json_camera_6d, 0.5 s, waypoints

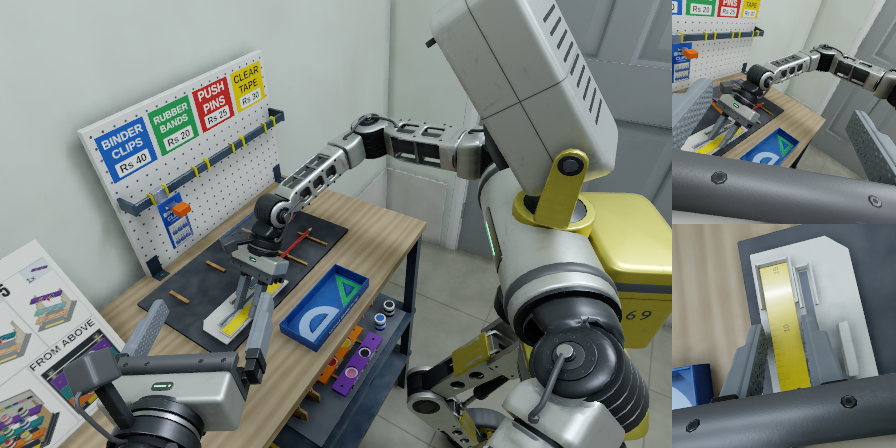R -184 172 872, -29 95 13, -83 -32 46, 29. L -133 92 449, 6 -58 81, 99 -9 -14, 110. Base. Camera 712, -5 -77 -63
{"right": {"position": [-0.184, 0.172, 0.872], "rotation": [-0.473, -0.027, -0.880, -0.832, -0.315, 0.457], "gripper": 0.029}, "left": {"position": [-0.133, 0.092, 0.449], "rotation": [-0.155, -0.809, -0.567, 0.986, -0.089, -0.141], "gripper": 0.110}, "base": [0.000, 0.000, 0.000]}

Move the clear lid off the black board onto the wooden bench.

{"right": {"position": [-0.187, 0.128, 0.869], "rotation": [-0.477, -0.013, -0.879, -0.832, -0.316, 0.456], "gripper": 0.029}, "left": {"position": [-0.133, 0.092, 0.449], "rotation": [-0.155, -0.809, -0.567, 0.986, -0.089, -0.142], "gripper": 0.110}, "base": [0.000, 0.000, 0.000]}
